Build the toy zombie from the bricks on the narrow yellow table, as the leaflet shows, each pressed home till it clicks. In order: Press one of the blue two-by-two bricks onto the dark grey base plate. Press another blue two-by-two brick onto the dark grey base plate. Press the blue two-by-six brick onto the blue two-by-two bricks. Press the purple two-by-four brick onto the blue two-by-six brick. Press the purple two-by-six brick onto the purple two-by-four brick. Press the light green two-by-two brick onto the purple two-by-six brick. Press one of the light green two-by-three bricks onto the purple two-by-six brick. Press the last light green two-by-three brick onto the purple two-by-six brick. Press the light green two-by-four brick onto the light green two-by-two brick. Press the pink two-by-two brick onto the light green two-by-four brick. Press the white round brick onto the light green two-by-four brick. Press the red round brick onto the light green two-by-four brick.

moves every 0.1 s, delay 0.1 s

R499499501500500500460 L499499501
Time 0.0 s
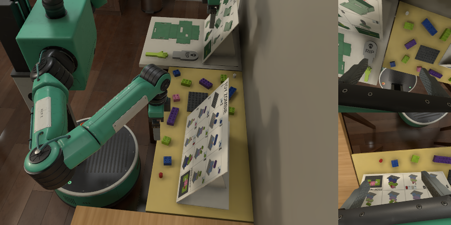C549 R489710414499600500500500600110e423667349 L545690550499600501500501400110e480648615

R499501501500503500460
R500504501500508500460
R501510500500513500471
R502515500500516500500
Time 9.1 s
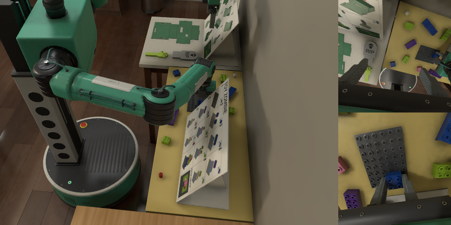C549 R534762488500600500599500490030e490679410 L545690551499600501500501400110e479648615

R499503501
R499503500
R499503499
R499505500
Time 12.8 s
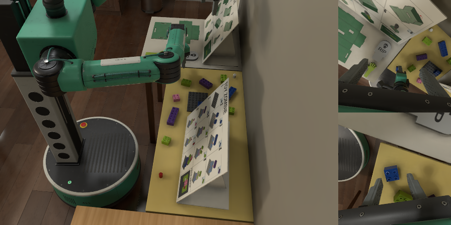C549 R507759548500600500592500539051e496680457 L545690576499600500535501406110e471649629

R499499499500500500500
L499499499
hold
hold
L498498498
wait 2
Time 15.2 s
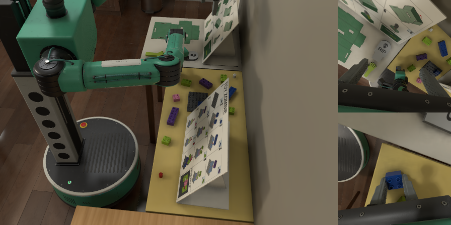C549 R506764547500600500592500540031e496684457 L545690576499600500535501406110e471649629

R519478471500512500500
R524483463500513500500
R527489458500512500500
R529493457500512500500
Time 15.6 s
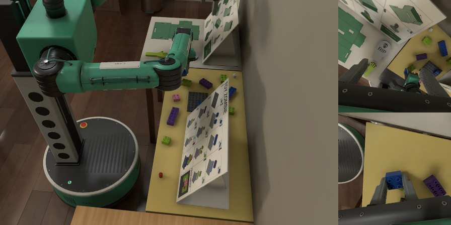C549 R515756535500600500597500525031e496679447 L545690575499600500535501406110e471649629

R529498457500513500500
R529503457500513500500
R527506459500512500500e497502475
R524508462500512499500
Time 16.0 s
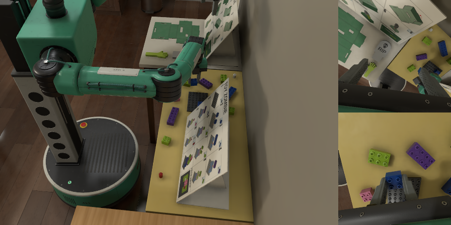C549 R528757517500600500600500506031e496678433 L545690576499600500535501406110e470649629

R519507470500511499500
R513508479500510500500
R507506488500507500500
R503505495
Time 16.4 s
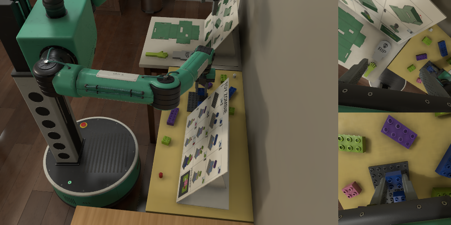C549 R536761506500600500600500491031e495679425 L545690576499600500535501406110e470649629

R500503498
R499502500
hold
hold
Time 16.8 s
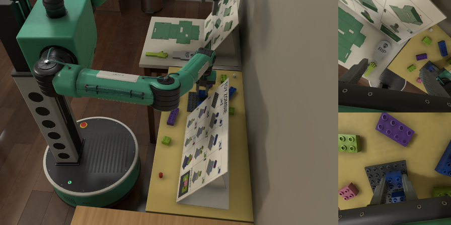C549 R536762505500600500599500490031e495680425 L545690576499600500535501406110e470649629

hold
R498502499
R498505499500500501500
R499505498
R499503499
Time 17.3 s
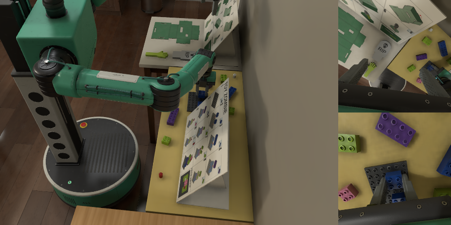C549 R536764505499600500599501490031e495681425 L545690576499600500535501406110e470649629

R499503499
R499503499
R499505499
R499509499 L499499499
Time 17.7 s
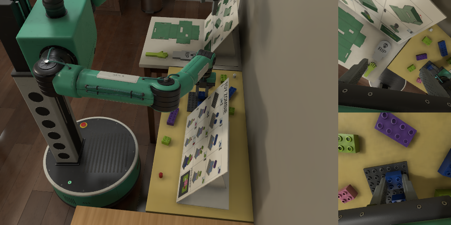C549 R536765505499600499599501490031e495682425 L544690576499600500535501406110e470649629

R499511499500500500500
R499512499
hold
hold
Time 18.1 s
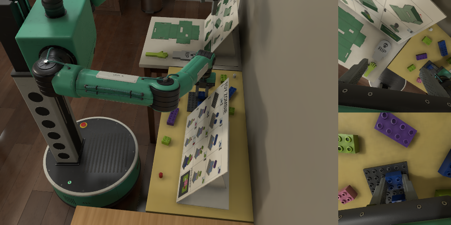C549 R536765505500600499599500490031e495682426 L544690575499600500535501406110e471649629

R499505499
R499501499
R499500499
hold
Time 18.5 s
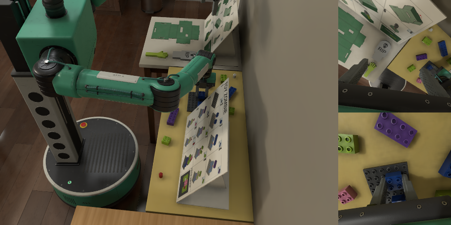C549 R536765505499600499599501490031e495682426 L545690575499600500535501406110e471649629

hold
R499498499
R499496499501500500500
R499497499
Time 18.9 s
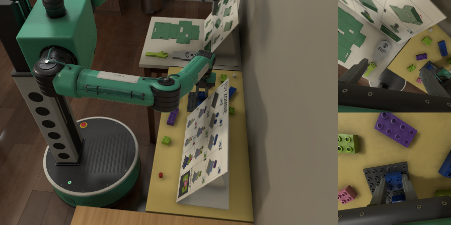C549 R536765505499600499599501490031e495682426 L545690576499600500535501406110e470649629

R499500499
R500501499
R500501499
R499501500
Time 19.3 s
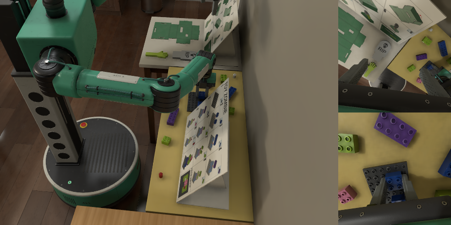C549 R536765505499600500599501490031e495682425 L545690576499600500535501406110e470649629

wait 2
R498501499
R498502499
R499504499
R499506499
R499509499
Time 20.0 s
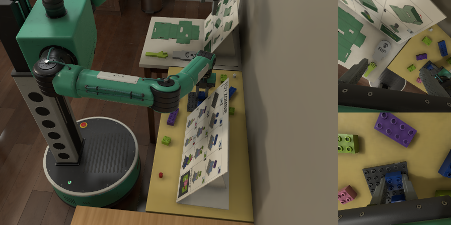C549 R536765505499600500599501490031e495683425 L544690575499600500535501406110e470649629

R499511499
R499512499
hold
hold
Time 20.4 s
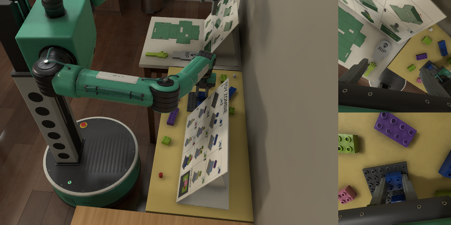C549 R536766505499600500599501490031e495683425 L544690575499600500535501406110e471649629

R499503499
R499499499
R499498499
hold
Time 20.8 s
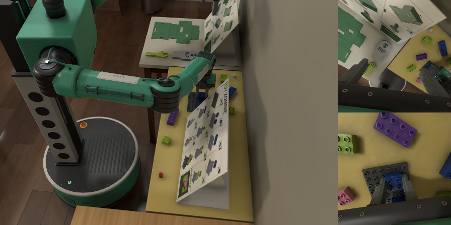C549 R536766505499600500599501490031e495683425 L545690576499600500535501406110e471649629

hold
hold
hold
R499498498
hold
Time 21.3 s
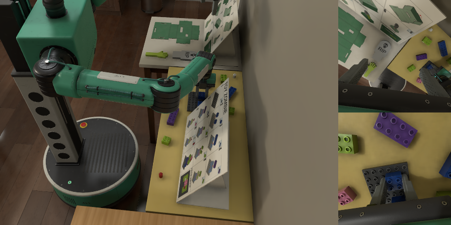C549 R536766505499600500599501490031e495683425 L545690576499600500535501406110e470649629

hold
hold
R499499500500500500536
hold
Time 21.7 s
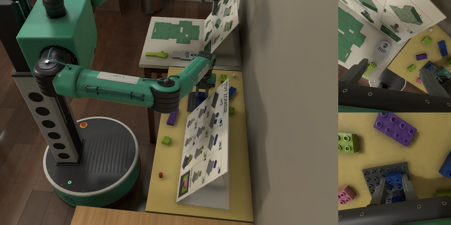C549 R536766505499600500599501490031e494683425 L545690576499600500535501406110e470649629

hold
hold
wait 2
R499494499
R499485499
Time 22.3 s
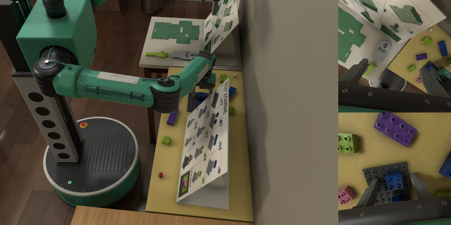C549 R536766505499600500599501490067e494683425 L545690576499600500535501406110e470649629

R503479500501503500500
R509480501501506500500
R520486502501510499500
R532492505502513499500
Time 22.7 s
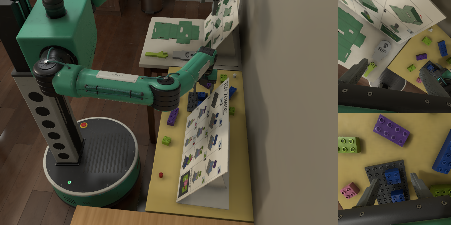C549 R538759505499600501599501486067e494680425 L544690575499600500535501406110e470649629

R540497506503515499500
R543500505502515498500
R540502504502515498500
R535502504502515498500
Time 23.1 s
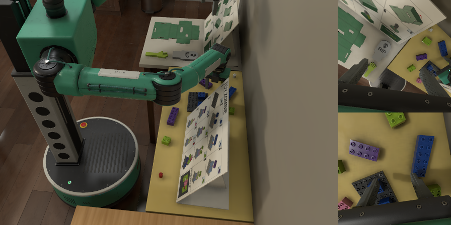C549 R554758508500600503594501466067e496682434 L545690576499600500535501406110e470649629

R527502503502514498500
R518501502502512498500
R510501501501509498500
hold
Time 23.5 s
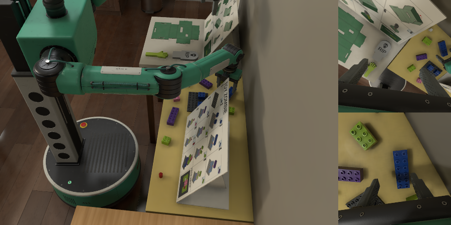C549 R566759510502600506585501448067e496685444 L545690576499600500535501406110e470649629

hold
hold
R500510500
R501521502
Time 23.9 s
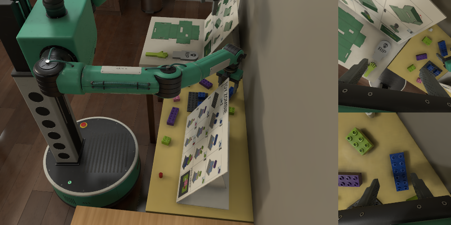C549 R567760510504600505583500445067e496685445 L545690576499600500535501406110e470649629

R500523502
R500515501
R499506499500501499500
hold
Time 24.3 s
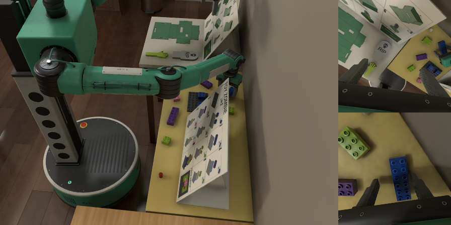C549 R568768511503600505583500445067e496690448 L545690576499600500535501406110e470649629

hold
hold
R499500499500500500460
R499499499500500500460
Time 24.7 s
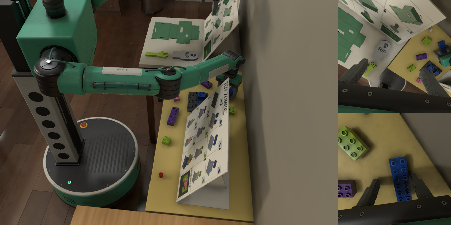C549 R567768511504600505583500444067e496690448 L545690576499600500535501406110e470649629

R499499499500500500460
R499499499500500500462
R498499499
hold
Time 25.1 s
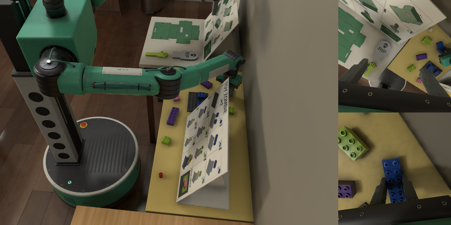C549 R568768511504600505583500444031e496690448 L545690576499600500535501406110e470649629

R498498499
R498493498
R495487497501499500500
R487481494501494500500
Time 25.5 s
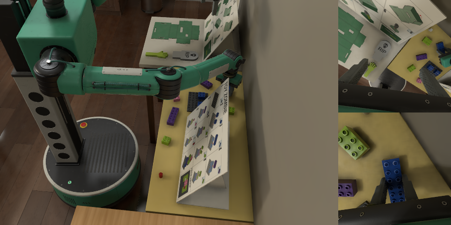C549 R567767511504600505583500444031e496690448 L545690576499600500535501406110e470649629

R478478491500488500500
R469480486500486500500e499481464
R462485484500486501500e497483462
R458490482500486501500e496488461
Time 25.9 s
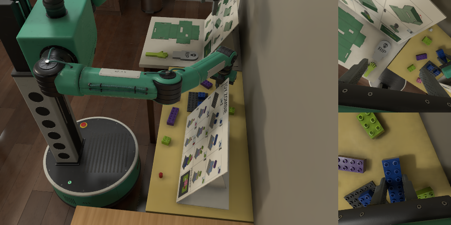C549 R558759506504600506591499458031e496683435 L545690576499600500535501406110e470649629

R458493483500485501500e493494463
R460496483500485501500e493495469
R465496485500486501500e493495474
R473499489500488501500e495501482
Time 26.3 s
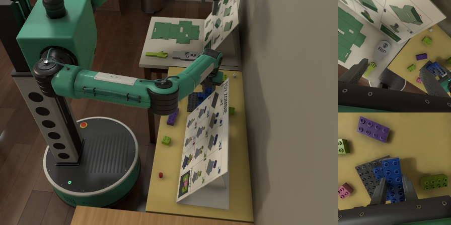C549 R541756499503600507598499478031e493678419 L545690575499600500535501406110e470649629

R482501492500490501500
R491503496500494501500
R497504498
R499502500
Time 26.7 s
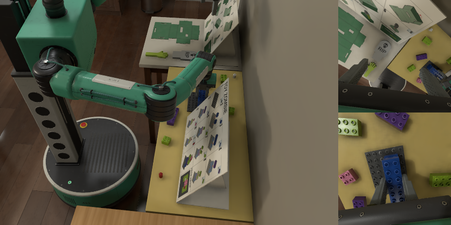C549 R535757497501600507599500490031e491678412 L545690575499600500535501406110e470649629

R499501500
R499500500
hold
hold
hold
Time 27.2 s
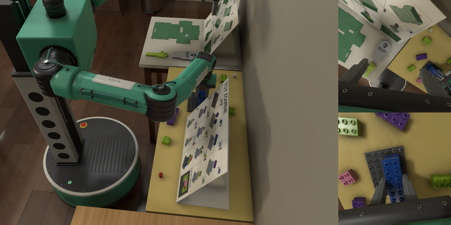C549 R535758497501600507599500489031e491679413 L545690575499600500535501406110e470649629

hold
R499502500500499500500
R500505500500498500500
R500505500
R499503499
R499502499
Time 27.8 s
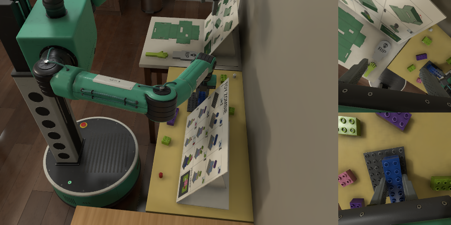C549 R536759497500600507600500491031e491680413 L545690575499600500535501406110e470649629

R499503499
R499507499
R499511499
R499515499
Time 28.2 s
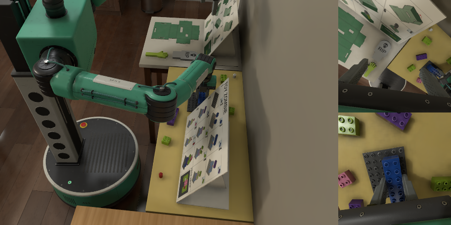C549 R536760497501600507600500491031e491680413 L544690575499600500535501406110e470649629

R499516499
R499515499
R499512499
R499506499
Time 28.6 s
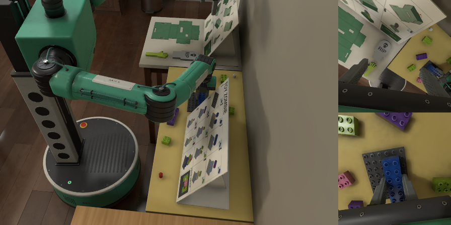C549 R535761497501600507600500491031e492681414 L544690575499600500535501406110e471649629

R499499499
R499497499
hold
hold
